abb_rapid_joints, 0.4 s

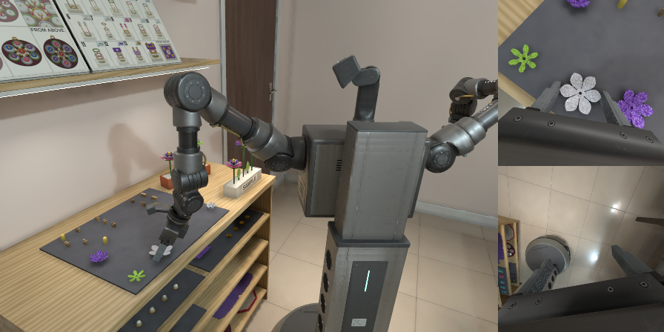R joints -5 128 3 117 -68 32 126, 361 -520 184, 0 0 -100, 0 -100 0, 110. L joints 28 138 -140 133 26 -23 -41, -99 637 22, 1 47 -88, 100 -2 0, 75. Torso joints 600. Base. Camera -932 370 654, 92 -1 -38, -1 -100 1
T_ROB_R: MoveAbsJ [-4.9,127.8,3.4,117.4,-68.3,31.6,126.5], vmax, fine, tool0;
T_ROB_R: g_MoveTo 110.0;
T_ROB_L: MoveAbsJ [28.3,138.1,-140.4,133.0,26.4,-23.3,-40.8], vmax, fine, tool0;
T_ROB_L: g_MoveTo 74.6;
Set_torso [600.2];
Set_base [0.0,0.0,0.0];

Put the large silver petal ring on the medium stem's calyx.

T_ROB_R: MoveAbsJ [-5.2,127.8,3.6,117.4,-68.2,31.5,126.6], vmax, fine, tool0;
T_ROB_L: MoveAbsJ [19.0,141.7,-135.1,134.0,28.8,-14.6,-38.8], vmax, fine, tool0;
T_ROB_L: g_MoveTo 71.8;
